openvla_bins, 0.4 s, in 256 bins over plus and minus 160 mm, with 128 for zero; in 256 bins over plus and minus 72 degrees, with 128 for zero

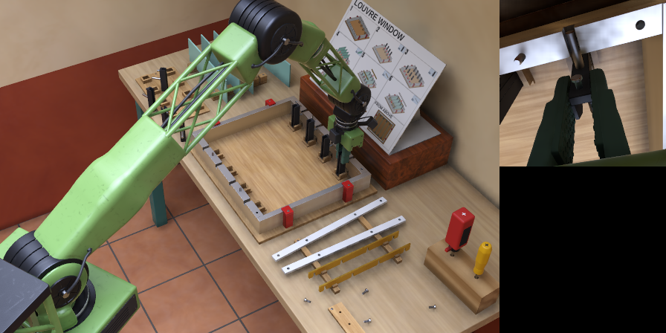R 271 -17 2099, 1 73 68, 48 59 -64, 15. Base. Camera 1493, -1 -73 -69

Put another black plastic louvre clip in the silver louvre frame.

128 129 129 128 128 128 74 128 128 128
